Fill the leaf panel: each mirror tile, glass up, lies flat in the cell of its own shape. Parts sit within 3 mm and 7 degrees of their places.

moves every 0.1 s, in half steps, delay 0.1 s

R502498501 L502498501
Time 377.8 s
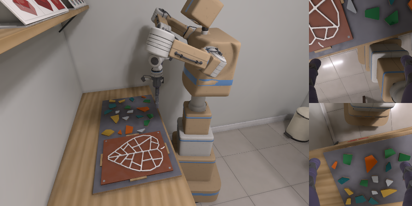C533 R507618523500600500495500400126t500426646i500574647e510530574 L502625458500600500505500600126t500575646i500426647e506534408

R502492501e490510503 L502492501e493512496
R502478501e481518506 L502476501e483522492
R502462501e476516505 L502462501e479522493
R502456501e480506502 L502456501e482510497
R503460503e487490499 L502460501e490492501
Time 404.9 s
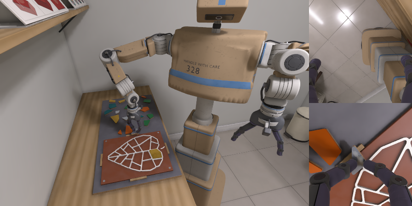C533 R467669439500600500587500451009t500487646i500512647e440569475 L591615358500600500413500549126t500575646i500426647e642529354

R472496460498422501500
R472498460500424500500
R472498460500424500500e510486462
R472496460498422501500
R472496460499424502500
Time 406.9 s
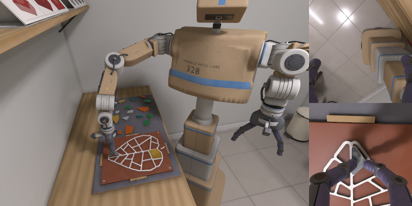C533 R441671404500600500481499598009t500487646i500512647e452567447 L591615358500600500413500549126t500575646i500426647e642529354

hold
R503496503
hold
R502498501
R502500501
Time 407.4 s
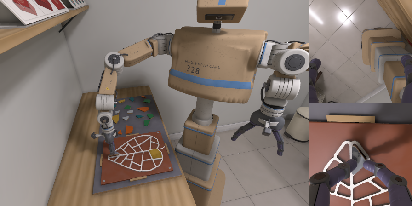C533 R442671404500600500481500598009t500487646i500512647e452567447 L591615358500600500413500549126t500575646i500426647e642529354

R503504503
R501506504
R501508504
R503506503
R502502501
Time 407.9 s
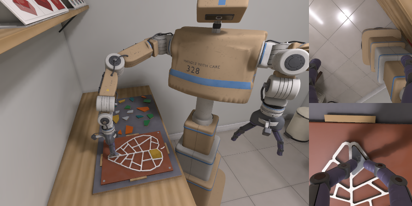C533 R441673404500600500482500598009t500487646i500513647e452568447 L591615358500600500413500549126t500575646i500426647e642529354

R502502501
hold
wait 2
R501500502
hold
hold
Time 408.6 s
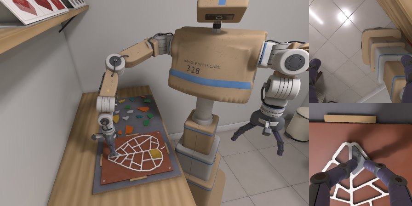C533 R441674404500600500482500598009t500487646i500513648e453569446 L591615358500600500413500549126t500575646i500426647e642529354

hold
hold
R501498502
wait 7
Rt500511495i500482492
Rt500506497i500489495
Rt500497499i500501498
Rt500491500i500509499
R501498504t500490500i500510500
Rt500493500
R501496504i500504500
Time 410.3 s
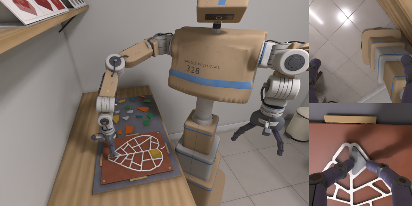C533 R441674404500600500481500598022t500480646i500518646e452569447 L591615358500600500413500549126t500575646i500426647e642529354

Ri500501500
hold
R502494501
R502492501
R502486501
R502482506500502500500
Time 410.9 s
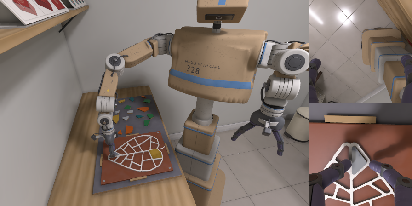C533 R441673404500600500481500598028t500477646i500522647e452568447 L591615358500600500413500549126t500575646i500426647e642529354

R501482516500512500500
R502484529500524500500
R501488546500540500500
R501494560500554500500
R501496570502562499500
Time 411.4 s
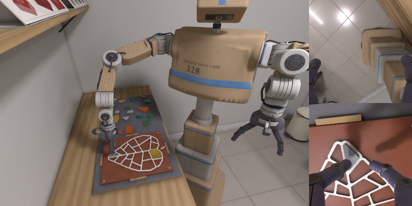C533 R441670408500600500494500600028t500477646i500522647e448566453 L591615358500600500413500549126t500575646i500426647e642529354

R500496573499566498500
R501498575499568498500
R501498575500568500500
R503498574502570499500
R502498572502568499500
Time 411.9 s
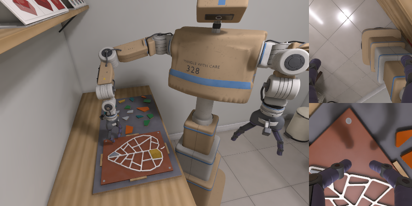C533 R441670428500600499555501583028t500477646i500522647e440567472 L591615358500600500413500549126t500575646i500426647e642529354

R501500568500564500500
R501502560500556500500
R502502549499546498500
R502504537500534500500
R502508522500520500500
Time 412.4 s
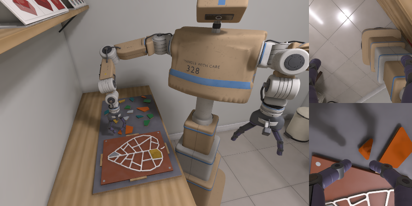C533 R441671444500600500590500543028t500477646i500522647e438567488 L591615358500600500413500549126t500575646i500426647e642529354

R501510510500510500500
R501506504
hold
hold
R502498501i500499500
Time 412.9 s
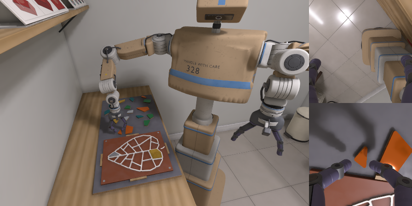C533 R441673448500600500594500534028t500477646i500522647e438568490 L591615358500600500413500549126t500575646i500426647e642529354

R502508501t500504500i500495500e500498485
R502516501e501504483
R502514499t500504500i500495500
R504508499500500500500t500504500i500495500
Rt500504500i500495500
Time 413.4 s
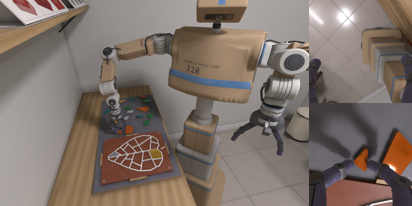C533 R441676447500600500594500534019t500481646i500517647e438569488 L591615358500600500413500549126t500575646i500426647e642529354

Rt500504500i500495500
Rt500504500i500501500
Rt500504500
Rt500504500i500501499
Rt500504500
Rt500505500
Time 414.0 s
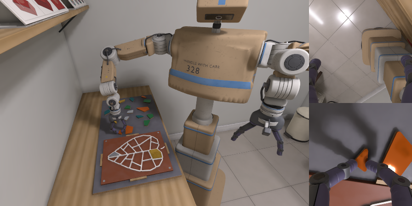C533 R441676447500600500594500534012t500487646i500516647e438569488 L591615358500600500413500549126t500575646i500426647e642529354

Rt500504500
Rt500501499i500498499
Rt500503498i500491497
Rt500507496i500485495
Rt500509496i500484494
